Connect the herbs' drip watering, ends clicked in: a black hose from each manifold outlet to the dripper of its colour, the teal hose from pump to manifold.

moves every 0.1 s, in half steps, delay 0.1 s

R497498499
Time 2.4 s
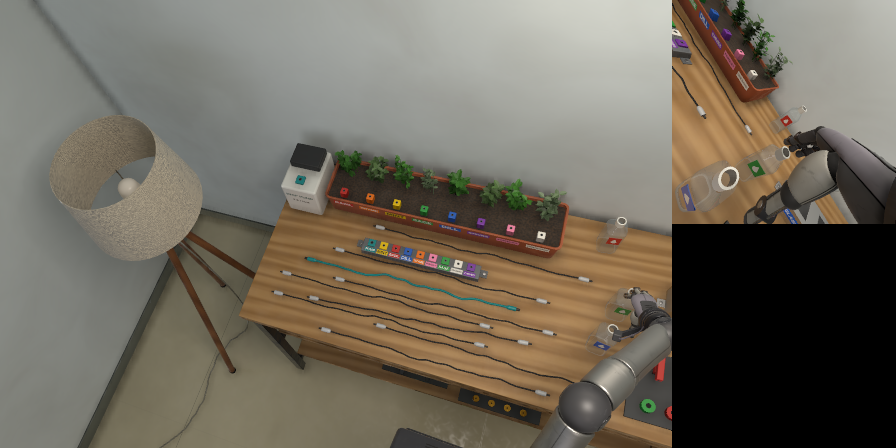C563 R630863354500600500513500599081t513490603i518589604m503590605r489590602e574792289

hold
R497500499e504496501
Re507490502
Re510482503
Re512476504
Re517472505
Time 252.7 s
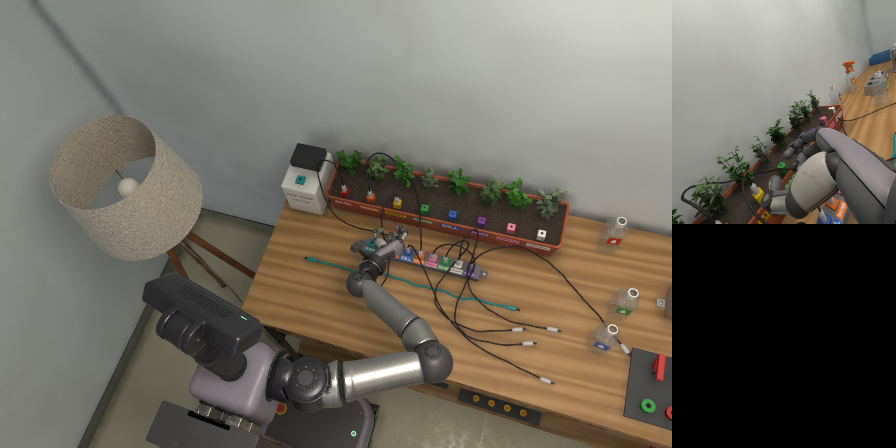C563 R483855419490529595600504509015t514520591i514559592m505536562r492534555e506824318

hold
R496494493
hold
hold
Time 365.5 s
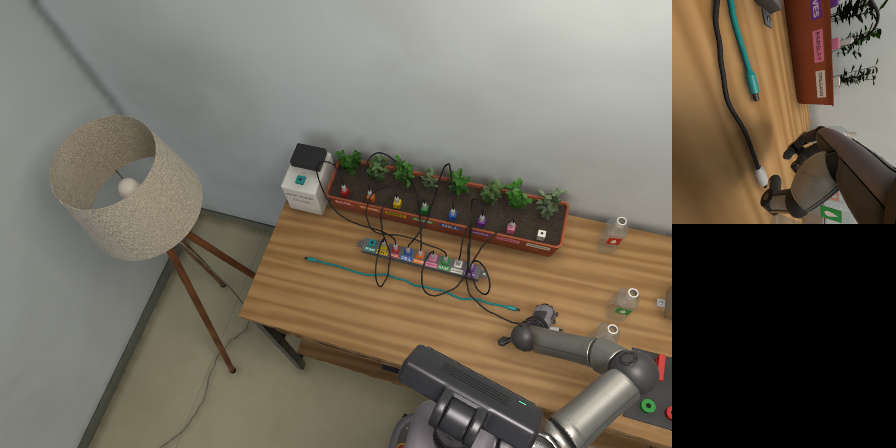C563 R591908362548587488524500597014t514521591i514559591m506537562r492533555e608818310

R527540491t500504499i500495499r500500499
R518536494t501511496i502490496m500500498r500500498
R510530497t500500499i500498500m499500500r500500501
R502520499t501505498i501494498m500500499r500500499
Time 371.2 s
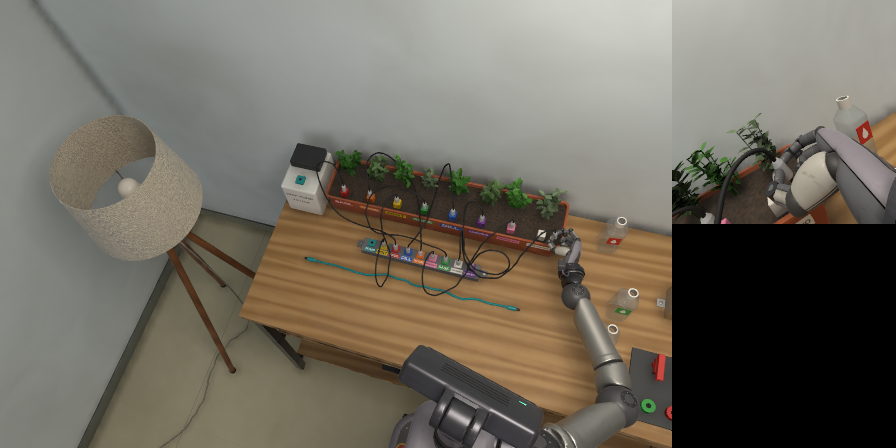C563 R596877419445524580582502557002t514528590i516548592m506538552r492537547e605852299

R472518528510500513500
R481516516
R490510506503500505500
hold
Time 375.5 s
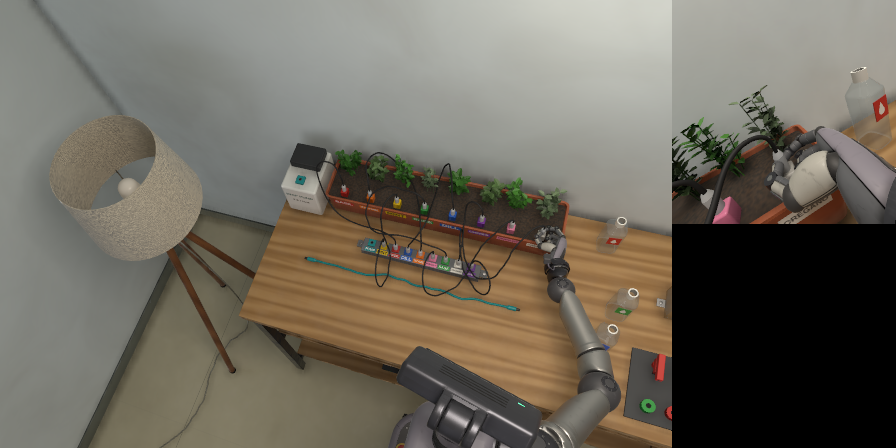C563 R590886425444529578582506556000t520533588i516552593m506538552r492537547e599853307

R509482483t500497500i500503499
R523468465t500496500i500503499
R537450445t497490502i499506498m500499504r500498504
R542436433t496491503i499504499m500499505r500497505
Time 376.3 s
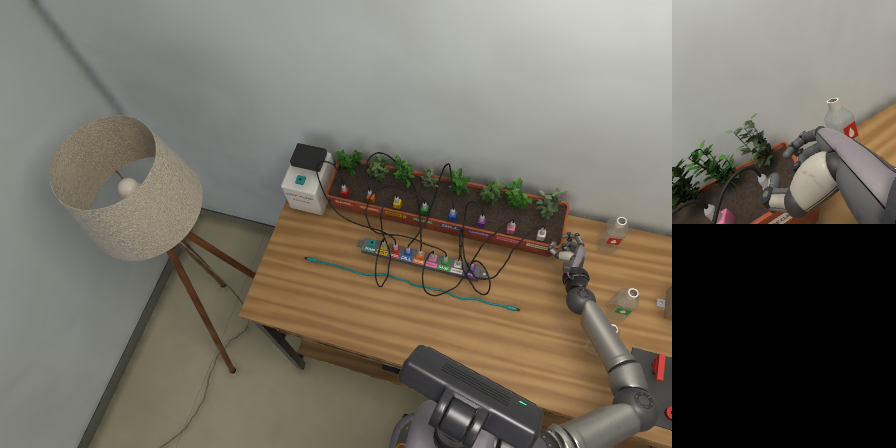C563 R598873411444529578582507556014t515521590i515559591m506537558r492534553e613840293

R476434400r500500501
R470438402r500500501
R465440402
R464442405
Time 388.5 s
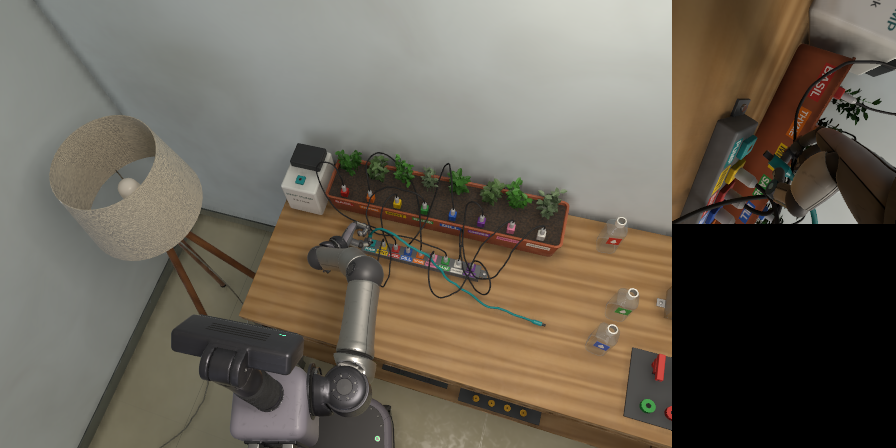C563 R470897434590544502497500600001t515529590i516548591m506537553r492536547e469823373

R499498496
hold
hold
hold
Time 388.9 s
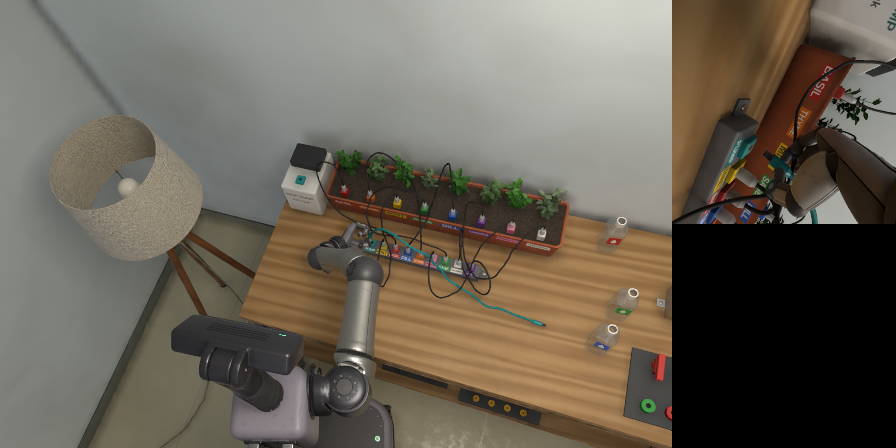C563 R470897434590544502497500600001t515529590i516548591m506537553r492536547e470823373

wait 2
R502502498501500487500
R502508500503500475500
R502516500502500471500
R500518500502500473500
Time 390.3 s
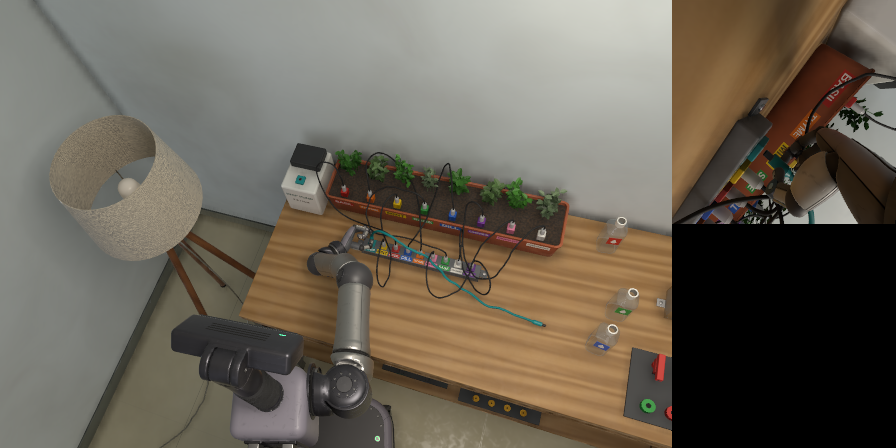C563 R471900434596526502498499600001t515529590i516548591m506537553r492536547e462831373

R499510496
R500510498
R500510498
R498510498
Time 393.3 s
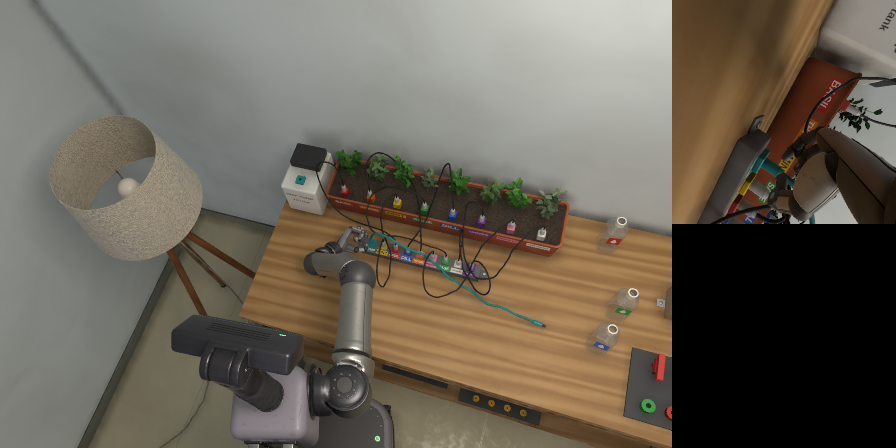C563 R464902433591541503497499600011t510523589i514558592m506537555r492535549e464828373

R438398489m500500505r500499505
R453386484
R466382477
R479382472e523420493
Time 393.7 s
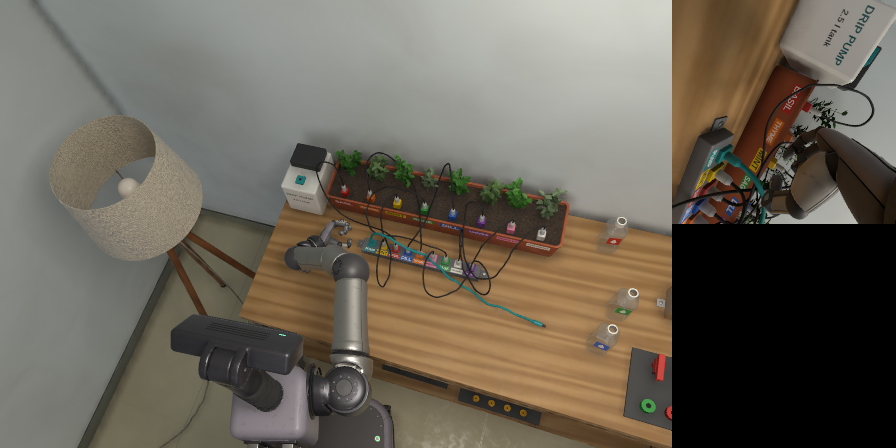C563 R454886432591541503497499600015t514520590i514559592m506536562r492534554e462818374

R487382470e528422488
R489382470e529424483
R490386472
R490398474
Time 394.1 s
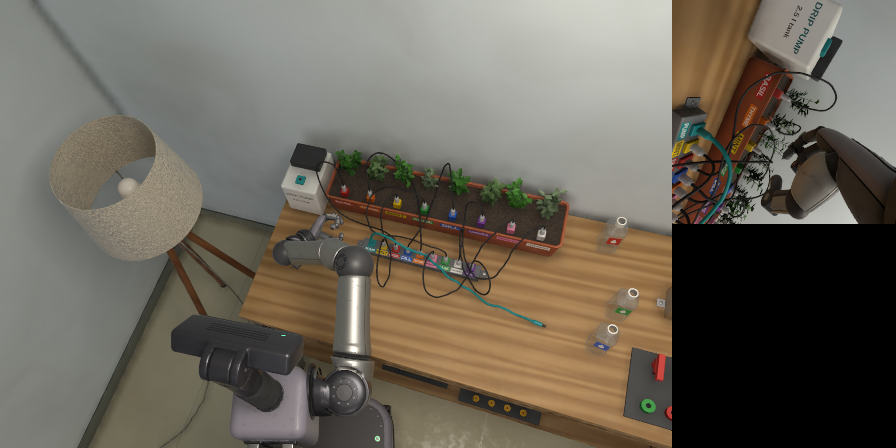C563 R451867427591541503497499600015t514520590i514559592m506537562r492534555e466804372

R493416477
R495444485e503456485
hold
hold
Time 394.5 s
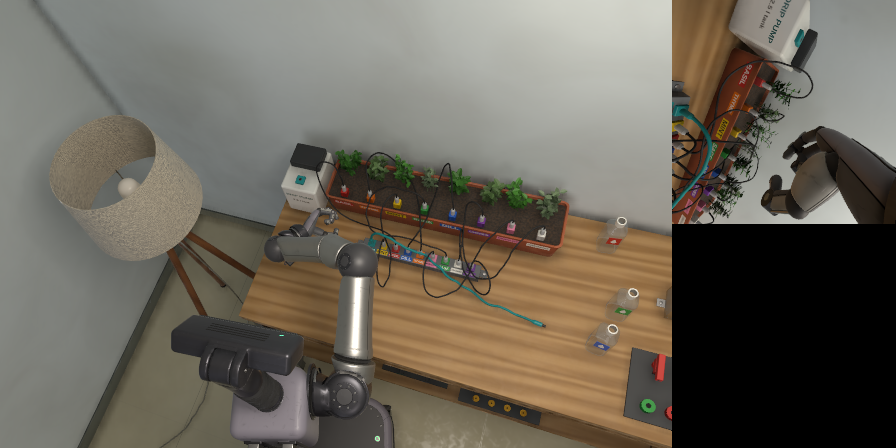C563 R450852424591541503497499600015t514520590i514559592m506537562r492534555e468795369

hold
hold
hold
B500499500
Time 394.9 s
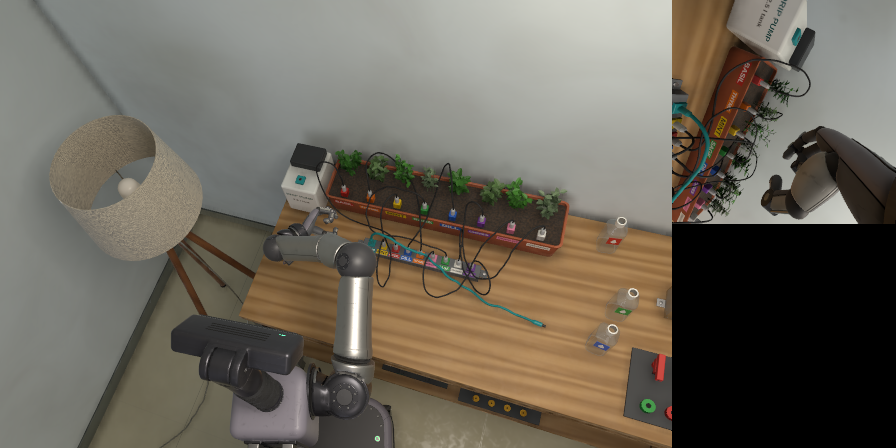C563 R450851424591541503497499600015t514520590i514559592m506537562r492534555e468793369

B498492500
B494480499
B490465498
B487453497
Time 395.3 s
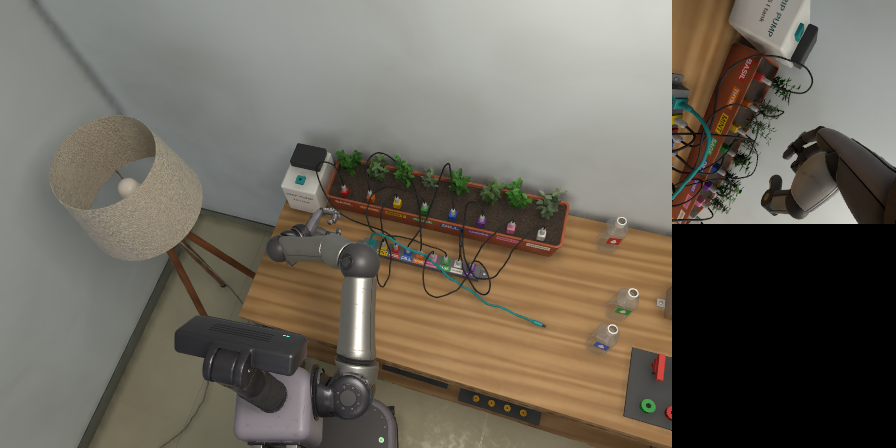C563 R454851422592540503498499600015t514520590i514559592m506537562r492534555e471793368

B485446497
B484444497
B484445497
B486451498
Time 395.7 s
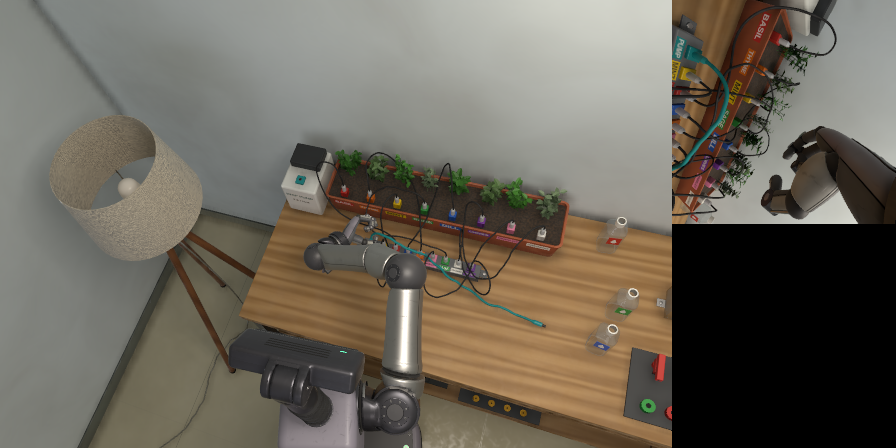C563 R480851415591541502498499600015t514520590i514559592m506537562r492534555e494793361

B489461498
B493473499
B496487499
hold
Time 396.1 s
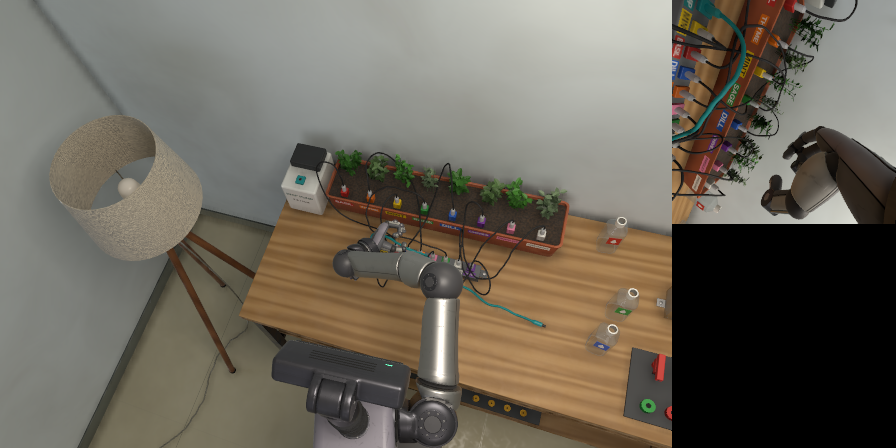C563 R497851409591541502499499600015t514520590i514559592m506537562r492534555e512793355

hold
hold
hold
R505498497
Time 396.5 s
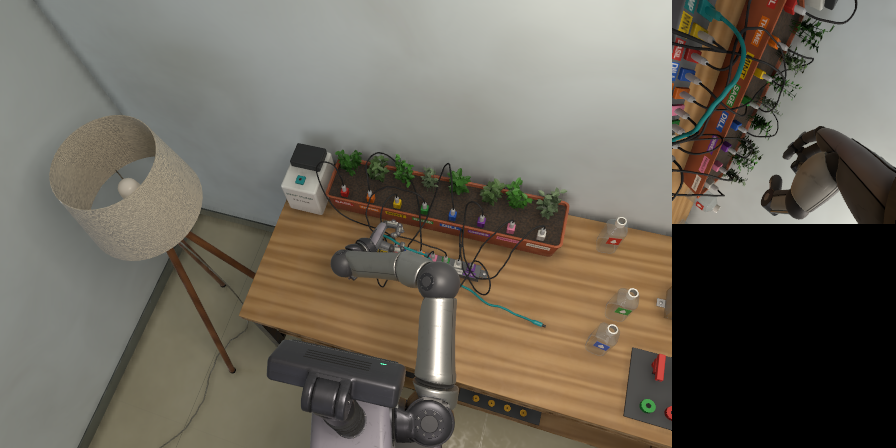C563 R495851410591541501499499600015t514520590i514559592m506537562r492534555e512793355

hold
hold
hold
hold
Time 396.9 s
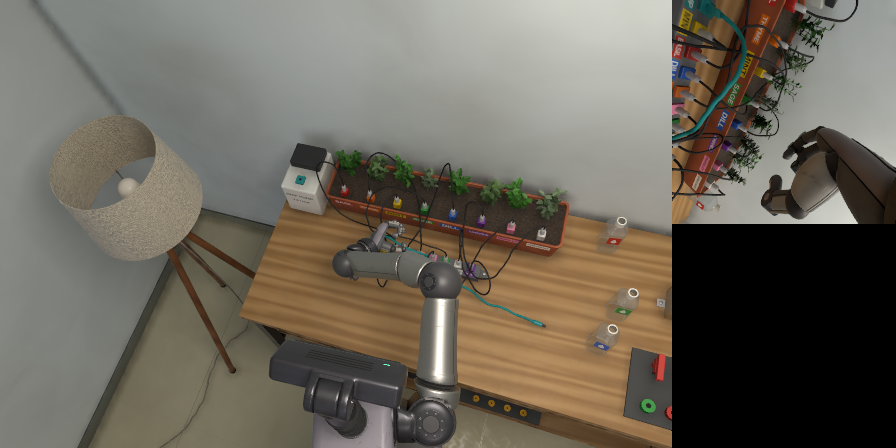C563 R496851409591541501499499600015t514520590i514559592m506537562r492534555e513793355

hold
R518496489492492500500
R536496479482482502500
R556494468474474502500
R565494462468470504500
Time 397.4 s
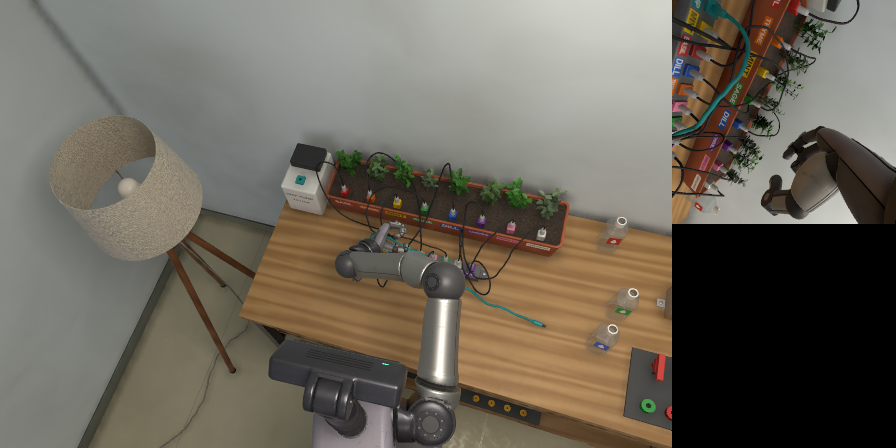C563 R498851408591541503495503600015t514520590i514559592m506537562r492534555e516791353

R568492459466468504500
R570492458464466505500
R568492459464466505500e610488428
R570494458464466503500
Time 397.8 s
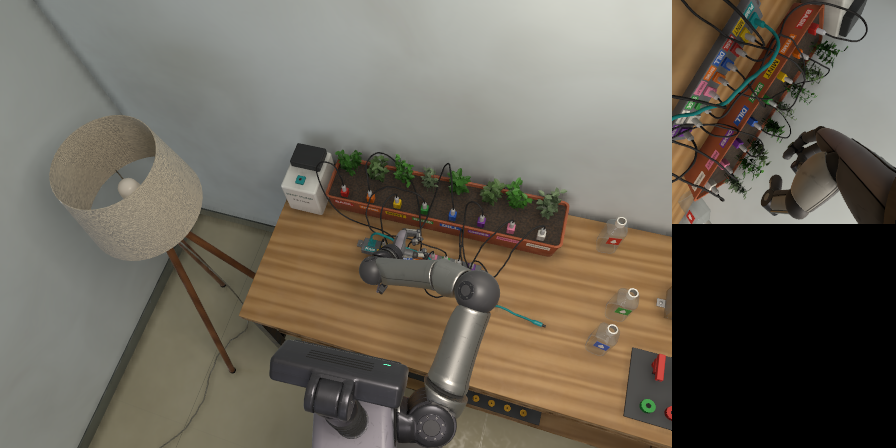C563 R509850402589544512477521595015t514520590i514559592m506537562r492534555e533786345

R569496461464466503500
R567498461466466504500
R558500466470470503500
R546502470472474503500e552502434
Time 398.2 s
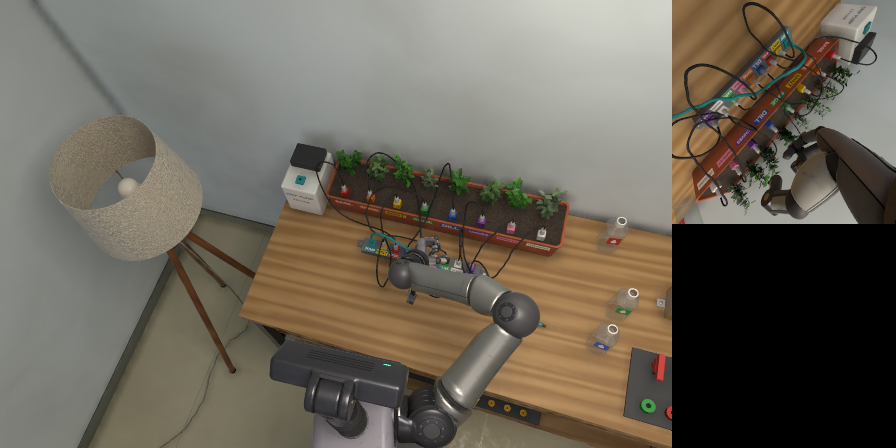C563 R521849396585549519459539582015t514520590i514559592m506537562r492534555e550786331

R536506477474476502500e500444442
R532508480476478502500e445388450
R530510480480480501500e389352459
R534508479480484503500e339350471
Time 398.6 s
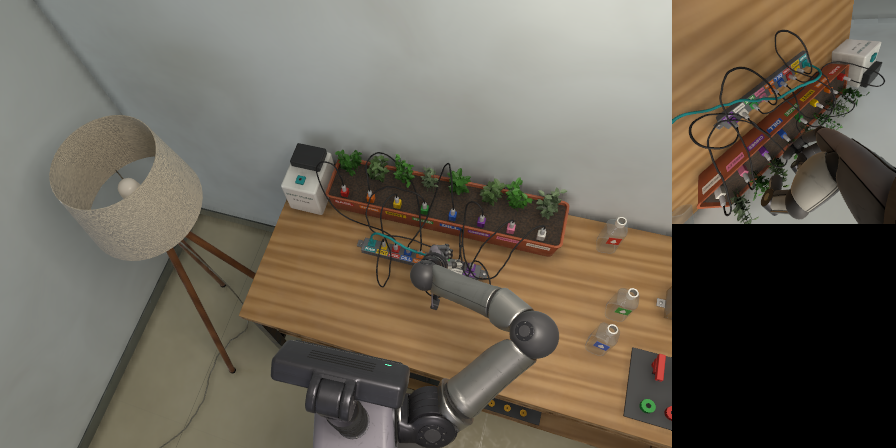C563 R528851392580554524446550568015t514520590i514559592m506537562r492534555e552779321

R537510481482486502500e290370489
R537512485482486502500e252412514
R534516486482484502500e238466540
R526516490482482502500e290508549
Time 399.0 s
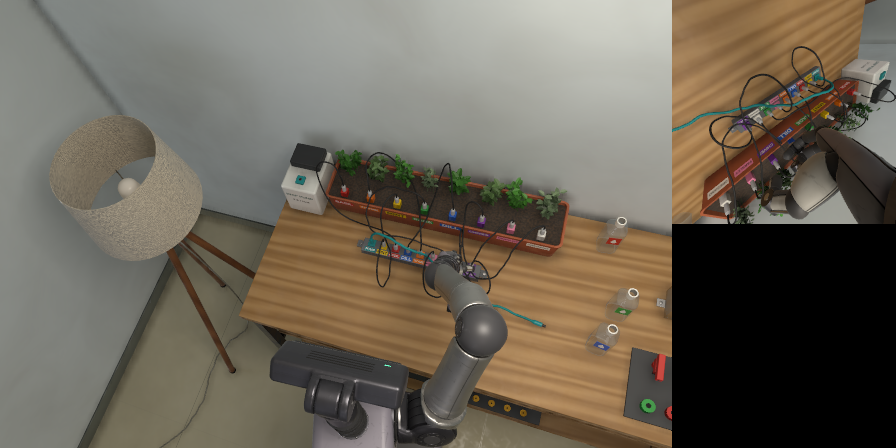C563 R534854389577558526439556556015t514520590i514559592m506537562r492534555e522757319

R526520490478476503500e369528546
R533524482472472505500e448528539
R543520473466468504500e493520531
R550506469464466505500e517512521
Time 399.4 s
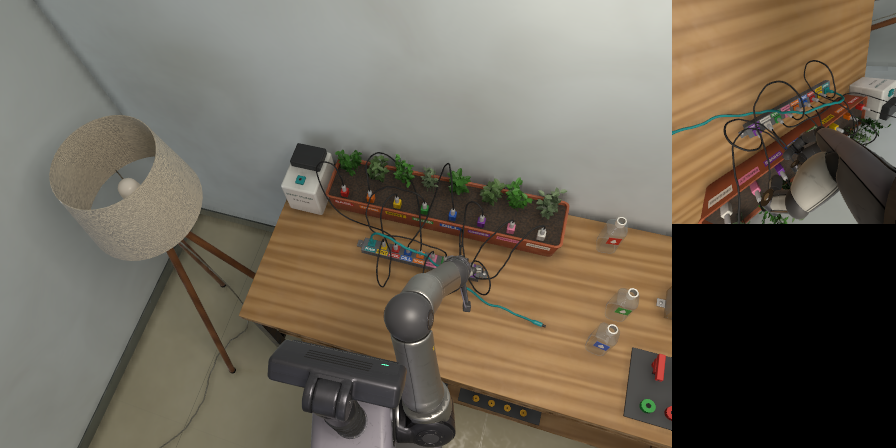C563 R538857387573562528432561541015t514520590i514559592m506537562r492534555e495759327

R556492466464466505500e528506512
R559480465464466503500e527504510
R561478465464466503500e537502508
R563482464464466503500e545504508
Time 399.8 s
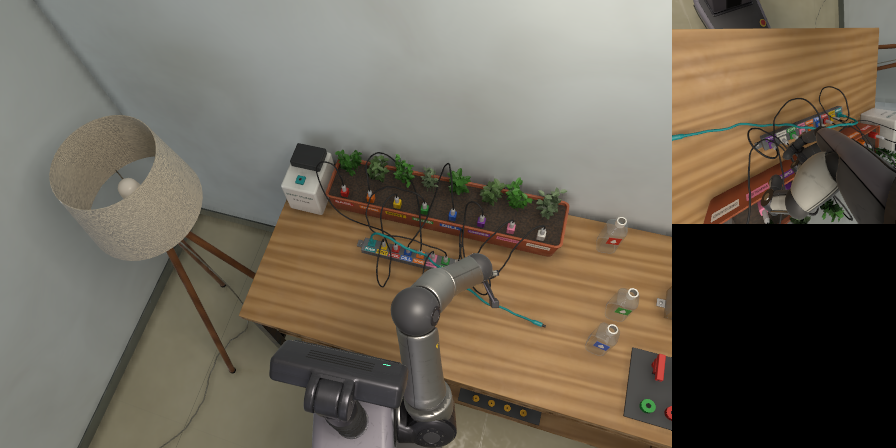C563 R547858382566570528425565514015t514520590i514559592m506537562r492534555e499760330

R563494464464466503500e558508509
R563506464464466503500e568512510
R560520467464466503500e577518512
R557530470464466503500e579524514
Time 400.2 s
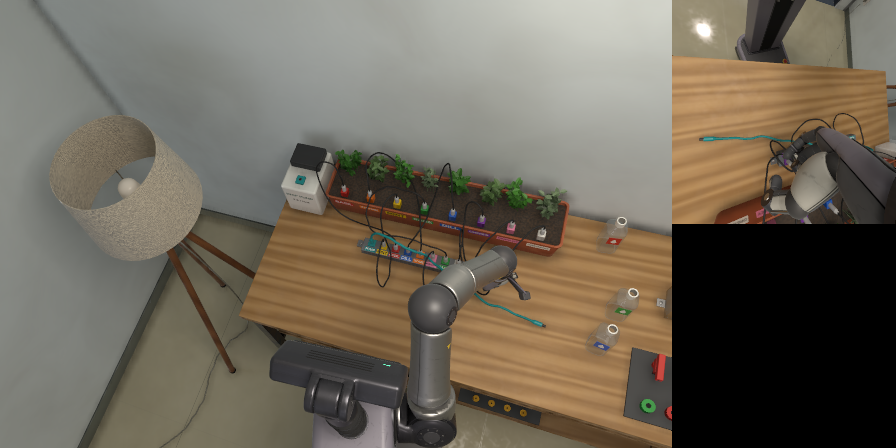C563 R558856376559577525424563485015t514520590i514559592m506537562r492534555e508762331

R549542474466466502500e578532518
R544550477466466502500e575538521
R536556479466466502500e570546524
R529562483466466502500e566554525
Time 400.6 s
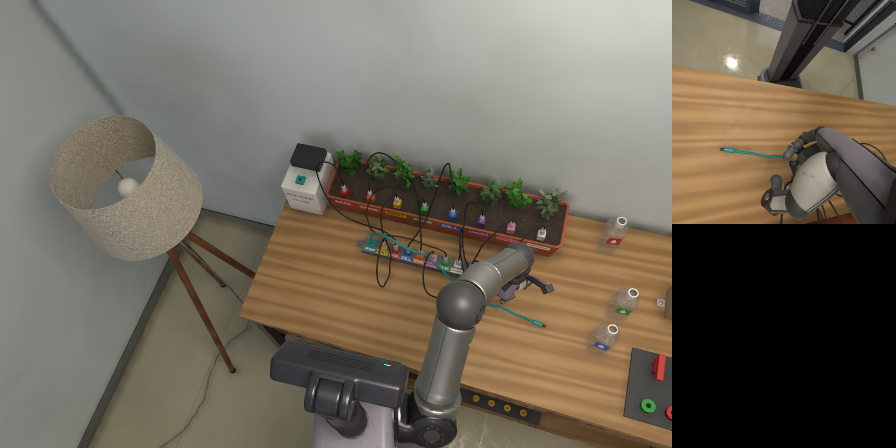C563 R566863371552583520428556458015t514520590i514559592m506537562r492534555e521766333

R523566486464466503500e560562529
R522570489464466503500e551568533
R519572491466466502500e538574540
R517576492466466504500e532578540
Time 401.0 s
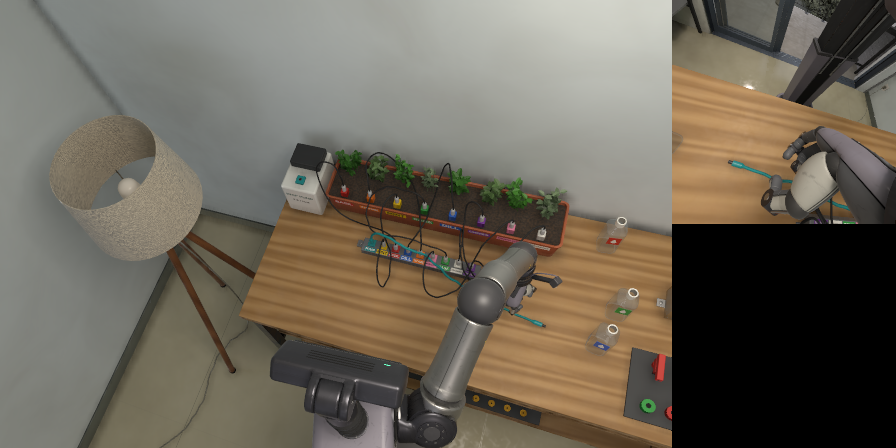C563 R571874368547587512438543435015t514520590i514559592m506537562r492534555e531776338

R515578492466466504500e524584541
R515580492466466504500
R517586492470470503500
R519594493474474502500
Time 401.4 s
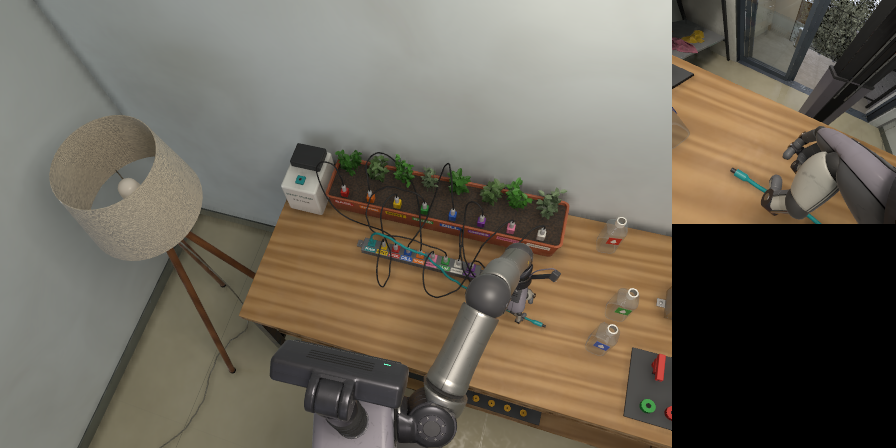C563 R574887367544590503452527417015t514520590i514559592m506537562r492534555e536789345

R521592493482482500500
R519582495
R514558497
R507534496
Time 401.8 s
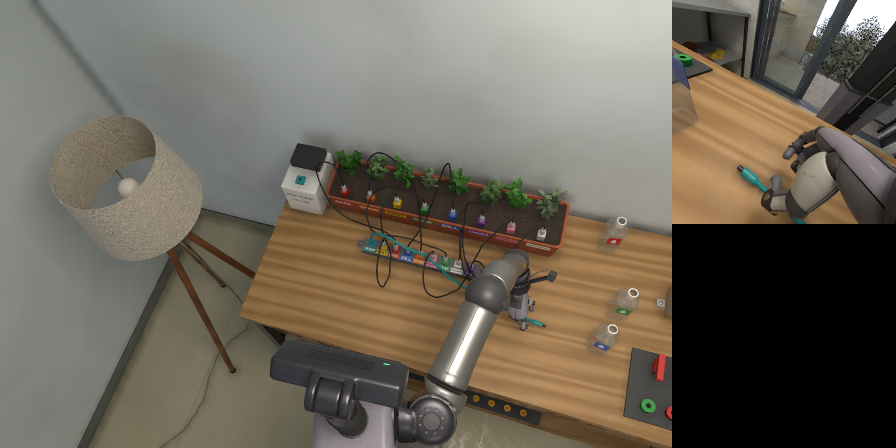C563 R578902366543590497462515409015t514520590i514559592m506537562r492534555e537806350

hold
hold
hold
R512512499500504500500t500501501i500498500
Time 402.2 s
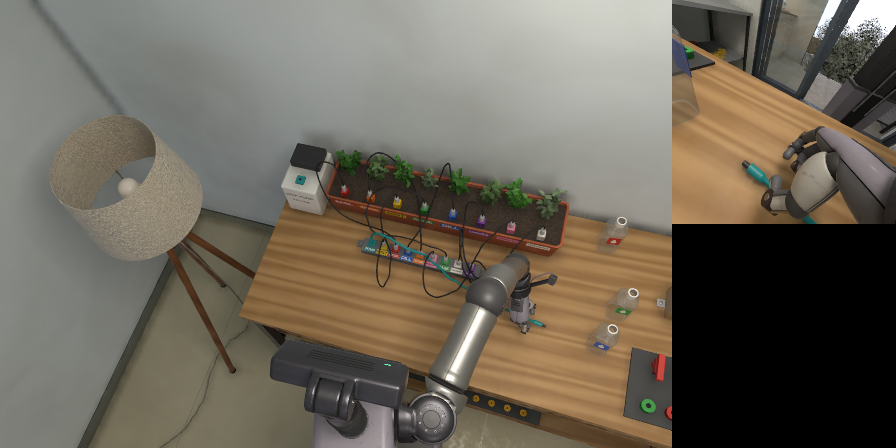C563 R579907366543590497462515409015t514520590i514559592m506537562r492534555e537810351

R523528501500508500500t500502500i500497499
R531540499500510500500t501510497i502490496m500500498r500500499
R529542499500510500500t501503499i501497499m499500500r500500501
R518536498502508500500t501510496i501491496m500500498r500500499
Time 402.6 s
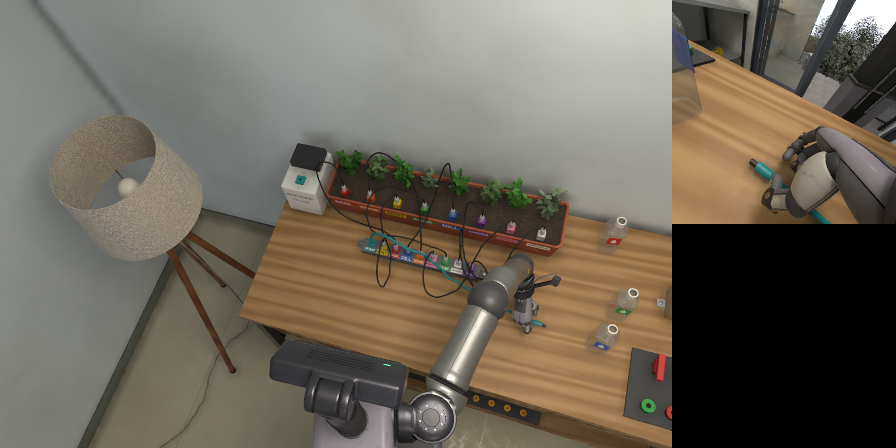C563 R582911366543590495459515410010t514523590i515555591m506537562r492534555e539816350

R508528498t500497502i499504502m500500501r500500501
R501518498i499504502
Ri499506503
Ri500502501
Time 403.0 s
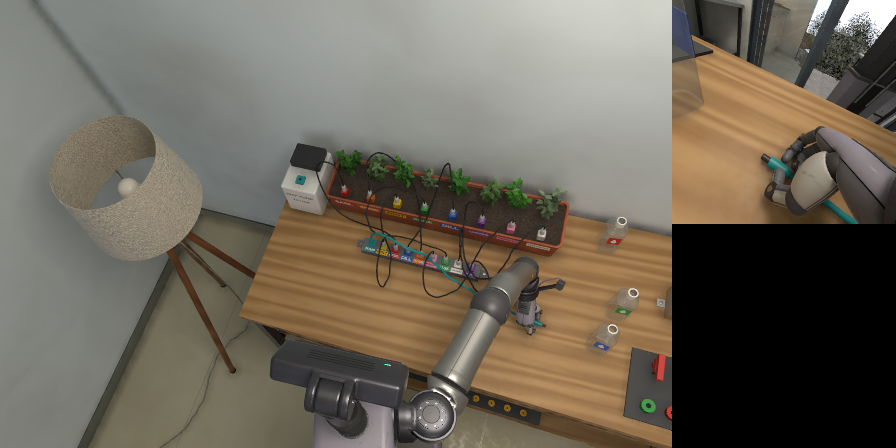C563 R584916366542590494456515412006t515526590i515553591m505537562r492534555e541823349

hold
hold
R500498498t500505500i500496501
R500496498
R500496500i500496501
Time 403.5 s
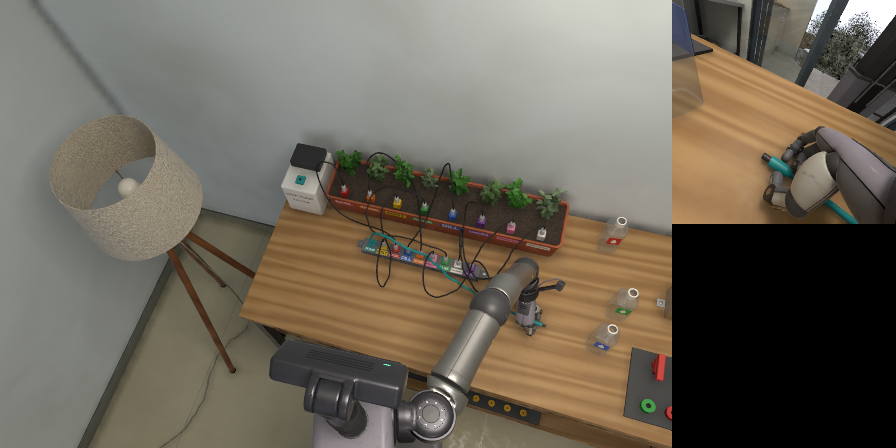C563 R584916366542590494456515412006t514526591i515553591m505537562r492534556e541824349

R498492500i500495500
R495468495t500500498i500497498
R487442489t501508495i502490494m500500498r500500498
R472418470t502516490i503485489m500500497
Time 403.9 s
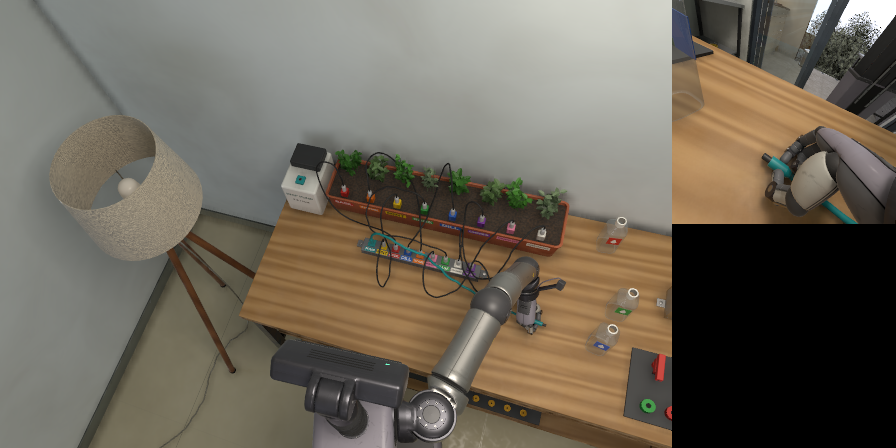C563 R584914366542590495456515411003t514527590i515549591m505537562r492534556e541822349

R452408448r500500497e500368484
R438404433t501513494i502488494m500500497e495358470
R431404426t501512495r500500498
R430404424t502513493i502486492m500500497r500500498
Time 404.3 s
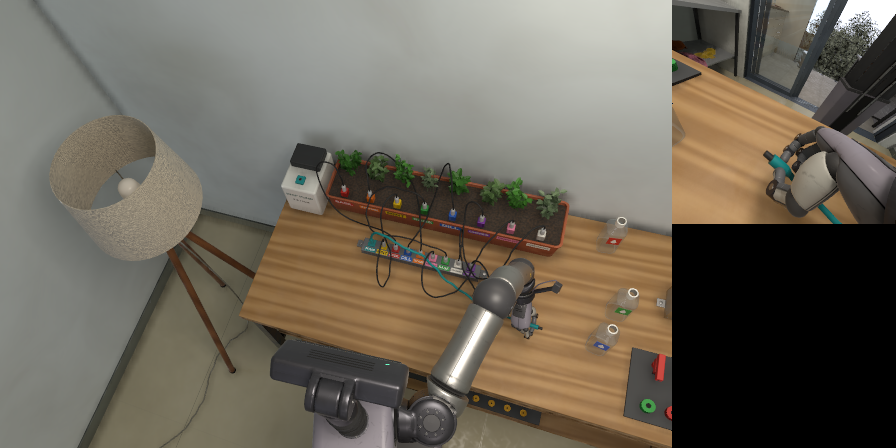C563 R577900358543590495456516411001t515529589i517548591m505537558r492534553e540802347

R430404422t503515491i502485490r500500498
R430404422t503517490i503483488m500500497r500500498
R430404422t503518489r500500498
R430404424i504483488m500500498r500500498
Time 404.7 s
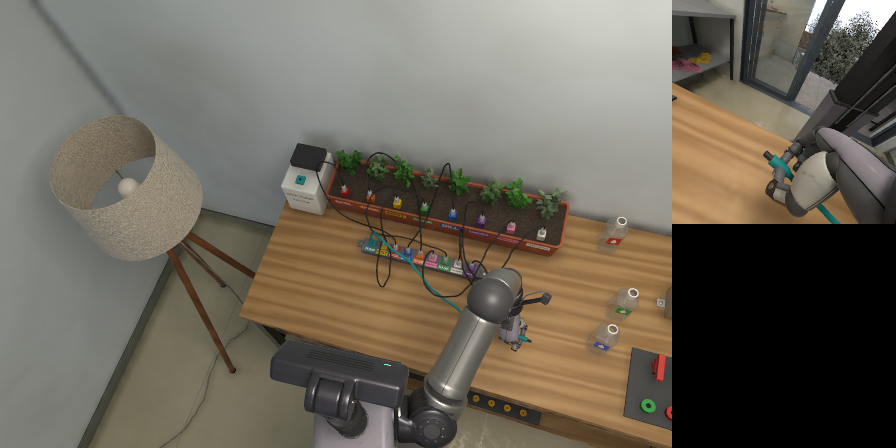C563 R565884346543590496457516411001t515529590i515548591m506537555r492534550e536781339

R433408426m500501498r500501498
R441420434
R452436448
R469458466
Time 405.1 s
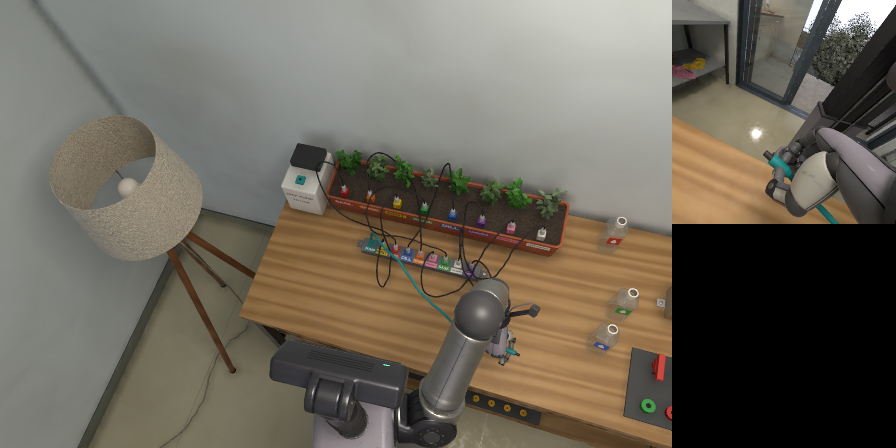C563 R555869334543590495457516411001t515529590i515548591m506538553r492535548e528765328

R484476483t502516491i504484489r500501499
Rt501512494i503488493m500500499
R496496499t500507497i502492496r500501499
Rr500501499
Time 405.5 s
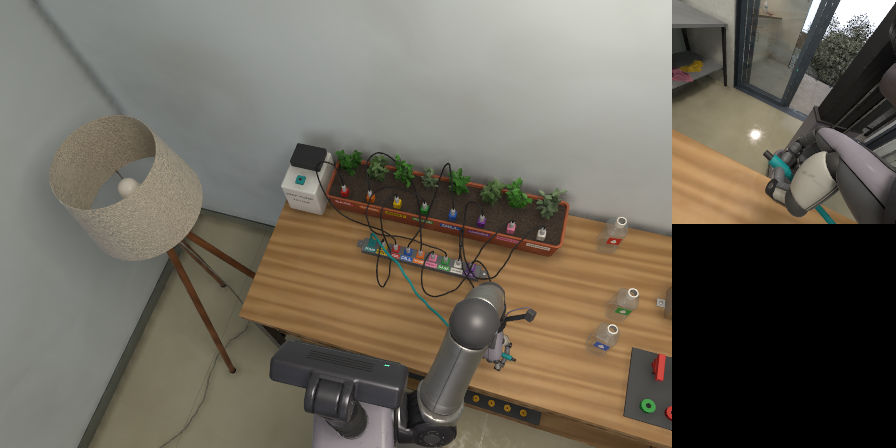C563 R552866331542590495456515411001t516529590i515548591m506538552r492536547e525760323

Ri502492495
hold
hold
hold
